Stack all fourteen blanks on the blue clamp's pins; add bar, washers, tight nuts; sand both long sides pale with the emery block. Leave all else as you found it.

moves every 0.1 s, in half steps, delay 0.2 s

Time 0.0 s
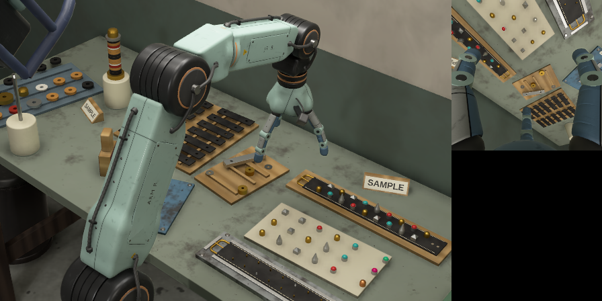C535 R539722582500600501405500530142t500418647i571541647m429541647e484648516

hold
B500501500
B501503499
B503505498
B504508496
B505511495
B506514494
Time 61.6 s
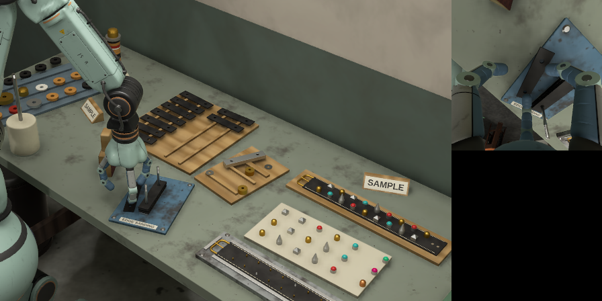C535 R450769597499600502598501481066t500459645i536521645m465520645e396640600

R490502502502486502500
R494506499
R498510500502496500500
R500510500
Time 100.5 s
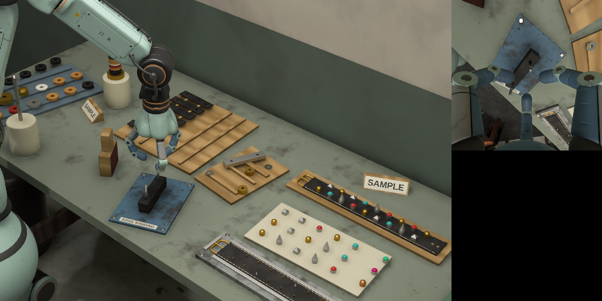C535 R467750601499600500599502483041t500471632i525514632m475514632e397640599

R501500582502462500500
R501502582502462502500
R498504580502462502500
R494508579502464500500
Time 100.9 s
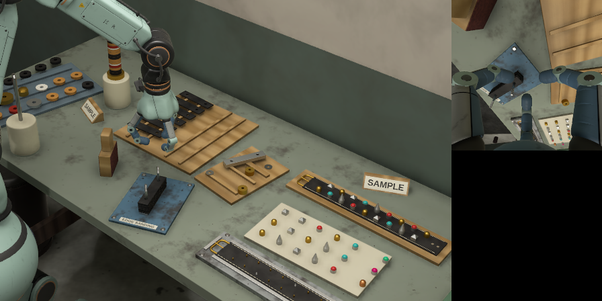C535 R467751619500600499599500511041t500471632i525514632m475514632e396641602

R487510576502464500500
R481514575500462500500
R479516576500462500500
R477518576502462500500
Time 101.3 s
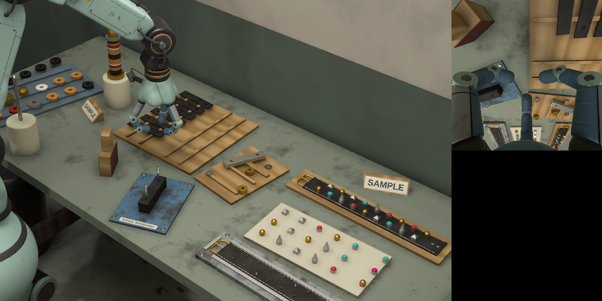C535 R465752636500600499592500538041t500471632i525514632m475514632e399642606

R476520572502464502500
R476526570502462502500
R479530566502464500500
R480536563502464500500
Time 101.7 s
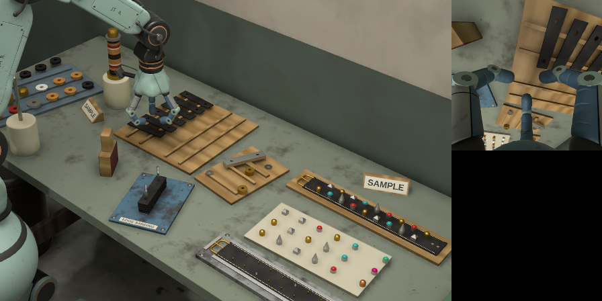C535 R460757654500600499576500566041t500471632i525514632m475514632e402645613

R484540552500466500500
R488540539500470500500
R492526520502482500500
hold
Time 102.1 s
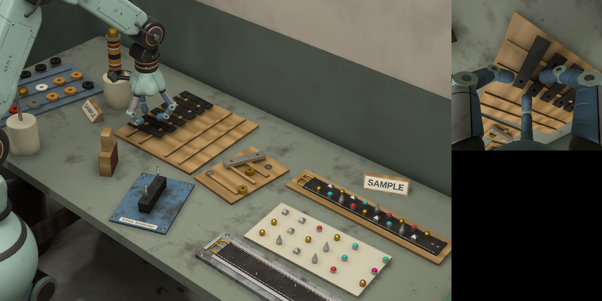C535 R456765665500600499559501581041t500471632i525514632m475514632e405649619

R500500500
hold
R500502500
R500512500500502500500
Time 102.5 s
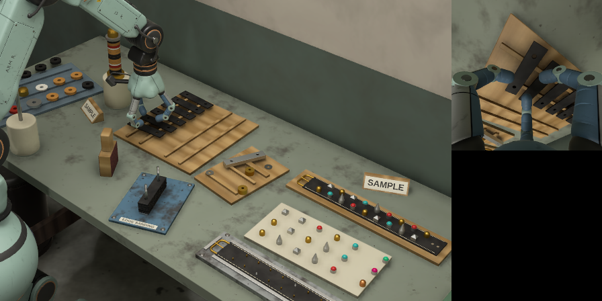C535 R455767667501600500554500584041t500471632i525514632m475514632e406650621

R500522500
R500522500
R500518500
R500514500
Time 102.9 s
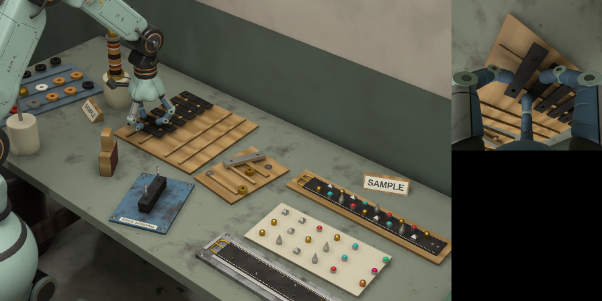C535 R456770667501600500555500583041t500471632i525514632m475514632e407651622

R500510498
R496504493
R491502488t500505500i495497500m504498501
R497504495i491495500m508495500
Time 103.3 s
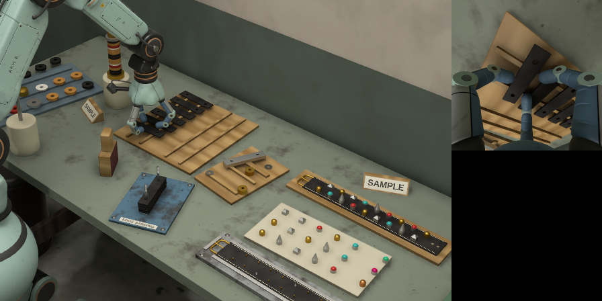C535 R455772666501600500555500583041t500471632i525514632m476514632e408652623

R502506502t500505500i496498500m504498500
R503506504t500501500i496497500m504497500
Rt500499499i499499499m501499499
Rt500501499i497497498m504497498
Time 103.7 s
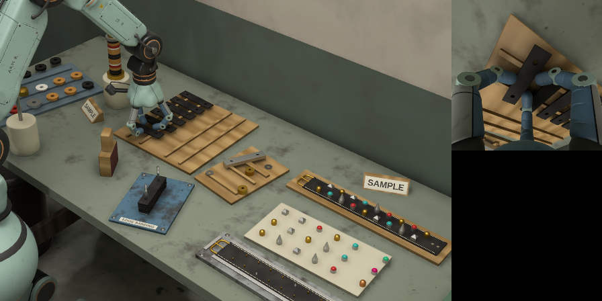C535 R455773665501600500555500583031t500475632i519512632m481512633e407652623

Rt500503499i496497498m504497497
R500502500
R500496500
R500484500m502497499
R501456496500502500500
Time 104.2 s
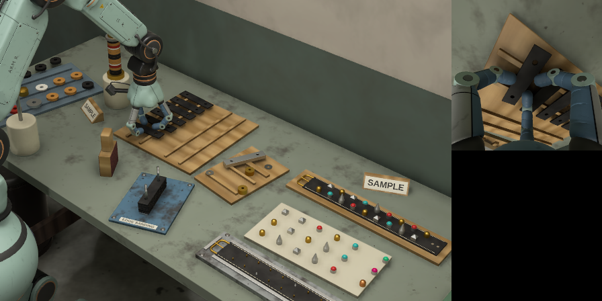C535 R455773666501600500555500583029t500474631i517511631m483511632e408652623

R504434489500506500500t500506498i498496499m503496499
R511432465500518500500
R518444441500532500500
R522464428500538500500i496497498m504497498
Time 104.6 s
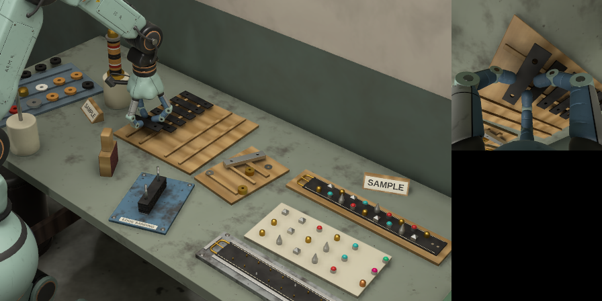C535 R455765664501600500557500582027t500474633i516511631m484510631e404649619

R521480426498538500500
R521488426498538500500
R520490428500538500500
R521488426500538500500
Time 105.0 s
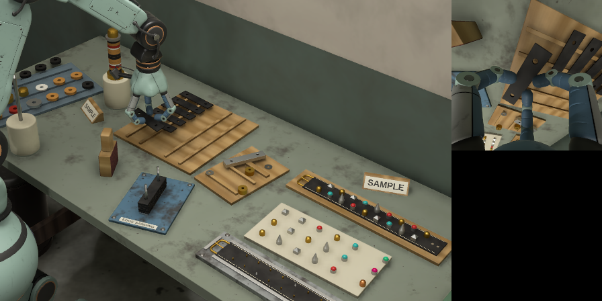C535 R460756650500600500576500565024t500475633i514510631m486510631e400644611

R521488424498538500500
R519490425498538500500
R517492425498540500500
R513494426498540500500
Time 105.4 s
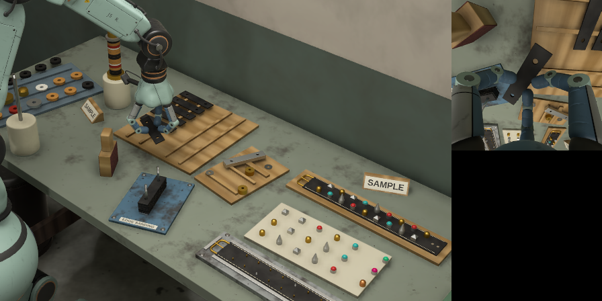C535 R464753634500600500591500541023t500475633i513509630m487509631e398642606

R509496427498538500500
R507496425498538500500
R505498423500538500500
R503500424500538498500
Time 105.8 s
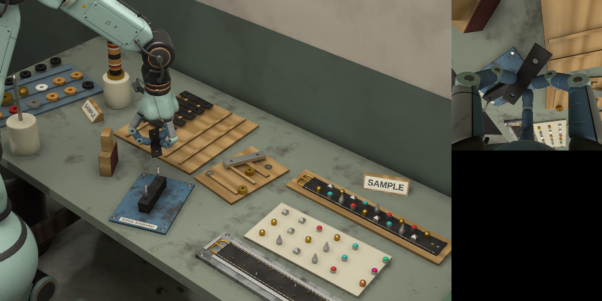C535 R468752616500600500600500508023t500475633i513509630m487509631e397641602

R500502422498538498500
R496504431498534500500
R496504440498530500500
R497502464498518500500
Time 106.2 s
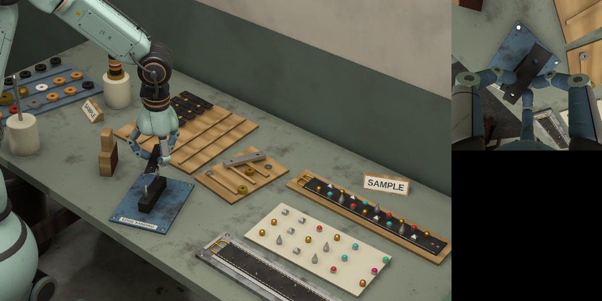C535 R468752601500600500599500483023t500475633i513509630m487509631e397640600

hold
hold
hold
R500504500502500508500
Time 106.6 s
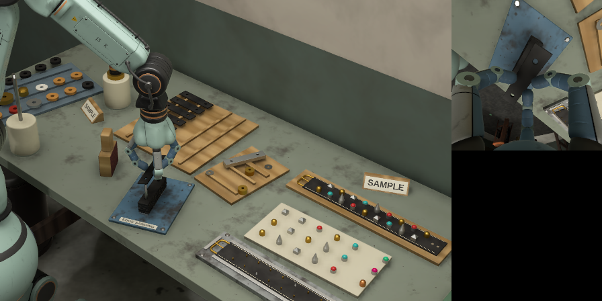C535 R467753593500600500595500469023t500475633i513509630m487509631e397640599

R500508500503500516500
R502512498506498517500
R502510498505498515500
R500506500502500510500
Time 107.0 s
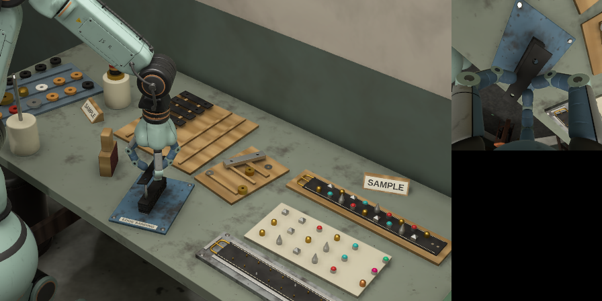C535 R467754593492600502595508469023t500475633i513509630m487509631e403642598

R500502500501500504500
R500500500
R500500500
hold
